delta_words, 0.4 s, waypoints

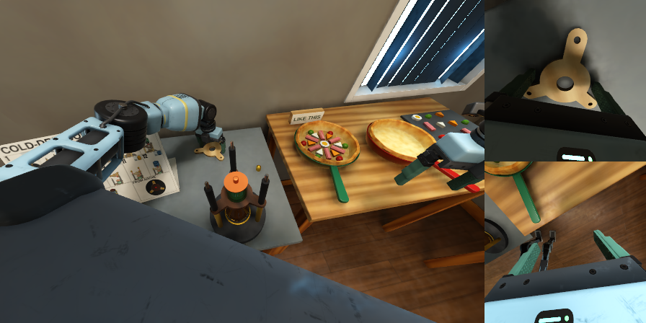R 417 312 190, 0 100 0, 99 0 -11, 104. L -146 581 548, 0 100 0, 94 0 -34, 110. Base. Head 20 52. Camera 1354, 0 78 62, 100 0 0

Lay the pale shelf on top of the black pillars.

R right 0 tipaway 0 L right 0 close 22
